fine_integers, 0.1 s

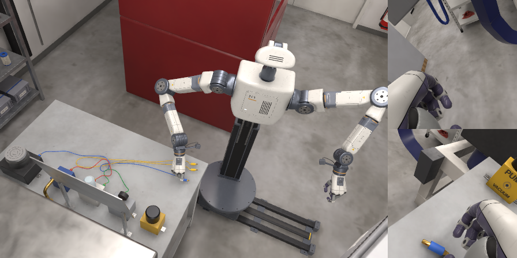R 404 -300 45, -2 17 -99, 99 13 0, 14, tips 17 27 106, 17 67 108, 6 43 74, -10 40 66, -21 39 59. L 417 434 232, 3 -9 -100, -96 -27 0, 14, tips 18 -27 107, 17 -68 108, 7 -44 75, -10 -40 66, -22 -39 60. Base. Camera 1370 -162 1681, -62 -8 -78, -24 97 9
40352,-29993,4487,-19845,-22623,-1704,1377,1698,2657,10640,1720,6722,10772,634,4347,7425,-988,4009,6584,-2143,3872,5916,41669,43382,23224,24559,-18692,1127,1402,1755,-2672,10669,1715,-6755,10805,660,-4393,7451,-1009,-4002,6585,-2156,-3882,5970,0,0,0

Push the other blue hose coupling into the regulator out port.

40780,-28758,1078,-19859,-22641,-1704,1376,1717,2605,10632,1695,6736,10756,615,4372,7421,-993,4050,6566,-2088,3877,5892,41686,43445,23173,24550,-18687,1131,1359,1765,-2675,10668,1708,-6828,10799,660,-4404,7455,-1013,-4011,6506,-2113,-3930,5931,-8,-25,1
